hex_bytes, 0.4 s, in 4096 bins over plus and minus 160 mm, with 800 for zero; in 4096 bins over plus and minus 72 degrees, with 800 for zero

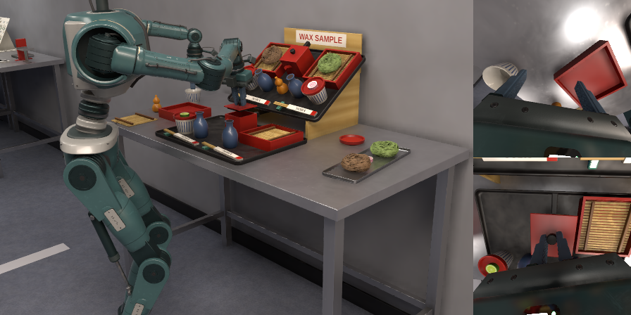R -3 476 1968, 11 98 18, 83 1 -56, 18. L -193 492 2390, -1 100 -1, -21 -1 -98, 96. Base. Camera 606, -1 33 94, 100 3 0

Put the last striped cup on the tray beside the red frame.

800800800800800800E2E60C36E8AA7FA80775520F800800800
